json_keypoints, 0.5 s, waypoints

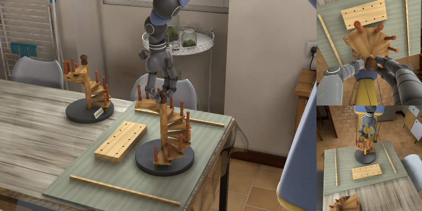R 694 -19 1048, -3 -6 -100, -6 -100 6, 27, tips 0 -25 176, 15 24 178, -15 24 178. Base. Camera -166 1087 1735, 55 -69 -46, -79 -61 -3
{"arm": {"points": [697.0, -12.3, 1167.6, 695.3, 3.9, 1046.4, 692.4, -42.6, 1049.2], "thumb": [0.0, -25.4, 176.1], "index": [15.2, 24.1, 177.7], "middle": [-15.2, 23.6, 177.9]}, "base": [0.0, 0.0, 0.000]}

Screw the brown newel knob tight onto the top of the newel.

{"arm": {"points": [685.7, -16.3, 1167.3, 671.5, -9.0, 1046.1, 709.4, -35.5, 1048.9], "thumb": [0.0, -24.8, 176.1], "index": [15.2, 24.2, 177.7], "middle": [-15.2, 23.7, 177.8]}, "base": [0.0, 0.1, 0.000]}
